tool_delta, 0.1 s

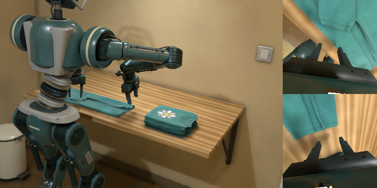R -1 657 1690, 18 94 30, 46 -35 81, 60. L -323 678 1738, 0 100 1, 99 0 13, 52. Base. Camera 1544, 2 35 94, 100 -7 0

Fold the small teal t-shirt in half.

R501500500 L500500500500500500500 B486477500
